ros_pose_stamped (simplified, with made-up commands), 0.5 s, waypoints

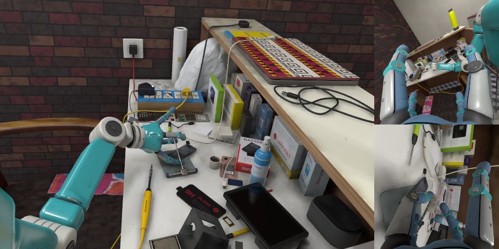R 570 -549 59, 39 -85 -34, -57 -52 64, 21, tips 0 -17 123, 90 0 114, 0 18 123, -65 0 125. L 337 64 346, 8 -99 -7, -95 -10 31, 126, tips 0 73 123, 73 0 123, 0 -73 123, -73 0 123. Camera -131 -443 528, 85 -16 -51, -14 -99 7
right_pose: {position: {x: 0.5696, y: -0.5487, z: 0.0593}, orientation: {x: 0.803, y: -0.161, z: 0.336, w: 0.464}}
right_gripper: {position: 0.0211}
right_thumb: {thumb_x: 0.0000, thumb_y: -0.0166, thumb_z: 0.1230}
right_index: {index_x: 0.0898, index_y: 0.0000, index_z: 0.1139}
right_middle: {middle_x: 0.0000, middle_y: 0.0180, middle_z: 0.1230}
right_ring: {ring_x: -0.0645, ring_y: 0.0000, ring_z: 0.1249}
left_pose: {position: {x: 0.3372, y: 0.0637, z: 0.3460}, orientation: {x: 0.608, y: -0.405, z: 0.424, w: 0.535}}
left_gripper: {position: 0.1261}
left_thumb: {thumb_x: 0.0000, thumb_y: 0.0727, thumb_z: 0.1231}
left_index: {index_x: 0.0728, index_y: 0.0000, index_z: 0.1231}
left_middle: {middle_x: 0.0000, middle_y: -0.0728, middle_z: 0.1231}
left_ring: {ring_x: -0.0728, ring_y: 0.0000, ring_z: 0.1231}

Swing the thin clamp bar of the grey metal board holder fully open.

right_pose: {position: {x: 0.5588, y: -0.5533, z: 0.0393}, orientation: {x: 0.798, y: -0.189, z: 0.360, w: 0.445}}
right_gripper: {position: 0.0176}
right_thumb: {thumb_x: 0.0000, thumb_y: -0.0133, thumb_z: 0.1210}
right_index: {index_x: 0.0944, index_y: 0.0000, index_z: 0.1100}
right_middle: {middle_x: 0.0000, middle_y: 0.0186, middle_z: 0.1234}
right_ring: {ring_x: -0.1190, ring_y: 0.0000, ring_z: 0.0720}
left_pose: {position: {x: 0.3384, y: 0.0611, z: 0.3447}, orientation: {x: 0.607, y: -0.408, z: 0.426, w: 0.533}}
